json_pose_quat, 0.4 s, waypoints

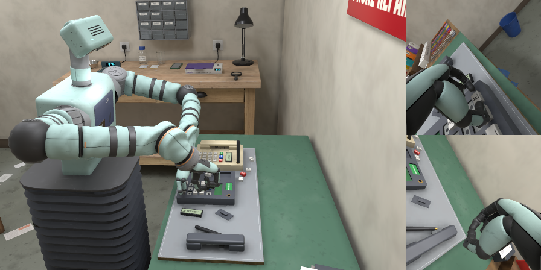R 496 -360 215, 0 0 -100, 91 42 0, 0, tips 14 33 90, 17 43 91, 6 37 57. L 385 -121 45, 0 0 -100, -2 100 0, 14, tips 15 -20 91, 15 -55 92, 6 -38 52. Base. Camera 578 -1141 756, -10 90 -43, 99 10 -3
{"right": {"position": [0.496, -0.360, 0.215], "rotation": [0.001, -0.538, -0.843, -0.001], "gripper": 0.000, "thumb": [0.014, 0.033, 0.090], "index": [0.017, 0.043, 0.091], "middle": [0.006, 0.037, 0.057]}, "left": {"position": [0.385, -0.121, 0.045], "rotation": [0.000, -0.010, 1.000, 0.001], "gripper": 0.014, "thumb": [0.015, -0.020, 0.091], "index": [0.015, -0.055, 0.092], "middle": [0.006, -0.038, 0.052]}, "base": [0.000, 0.000, 0.000]}

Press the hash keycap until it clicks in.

{"right": {"thumb": [0.015, 0.034, 0.089], "index": [0.017, 0.041, 0.090], "middle": [0.006, 0.036, 0.056]}, "left": {"position": [0.390, -0.121, 0.060], "thumb": [0.015, -0.021, 0.091], "index": [0.015, -0.057, 0.092], "middle": [0.006, -0.036, 0.057]}}
